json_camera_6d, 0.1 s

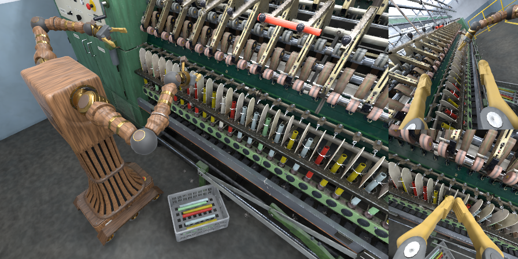R 16 -265 1064, 52 -27 81, 84 34 -42, 0. L -414 -505 1166, 89 36 -29, -44 83 -35, 100. Camera 1683, -2 -72 -70
{"right": {"position": [0.016, -0.265, 1.064], "rotation": [0.158, -0.901, -0.404, 0.842, 0.337, -0.422], "gripper": 0.000}, "left": {"position": [-0.414, -0.505, 1.166], "rotation": [-0.114, -0.436, -0.893, -0.443, 0.826, -0.347], "gripper": 0.100}}

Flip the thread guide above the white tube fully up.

{"right": {"position": [0.055, -0.237, 1.117], "rotation": [0.245, -0.906, -0.344, 0.805, 0.388, -0.450], "gripper": 0.000}, "left": {"position": [-0.414, -0.505, 1.166], "rotation": [-0.114, -0.436, -0.893, -0.443, 0.827, -0.347], "gripper": 0.100}}
